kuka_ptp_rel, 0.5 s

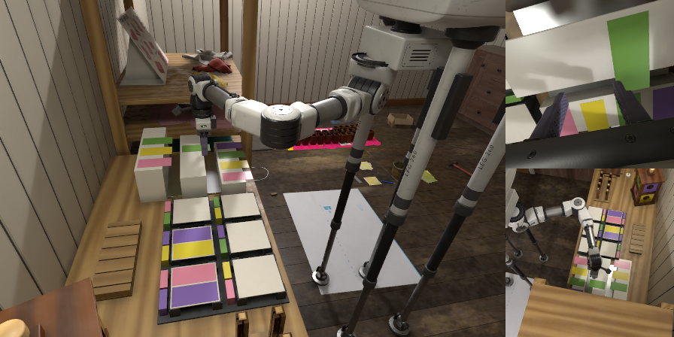R joints -34 88 90 102 -88 -91 -68, 730 -144 129, 1 0 -100, 2 -100 0, 62. Torso joints 660. Base. Camera 753 798 659, -18 -82 -55, -98 19 4

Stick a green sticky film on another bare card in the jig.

PTP_REL {A1 6.10, A2 1.37, A3 2.41, A4 -1.08, A5 -1.04, A6 3.17, A7 -5.08}
SET_torso({t1 -3.8})
